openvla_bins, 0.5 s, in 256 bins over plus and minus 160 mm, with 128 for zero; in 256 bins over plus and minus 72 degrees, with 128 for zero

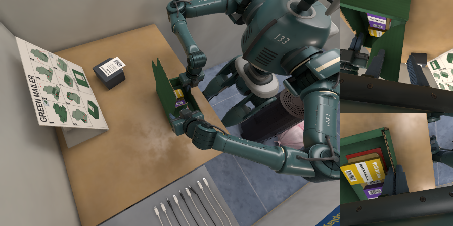R 94 -128 839, -7 40 91, 92 -32 21, 3. L 32 5 655, -32 -31 89, -92 32 -22, 45. Base. Camera 766, 7 -41 -91

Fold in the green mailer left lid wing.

128 128 128 128 128 128 0 121 113 126 148 121 133 53 128 128 128
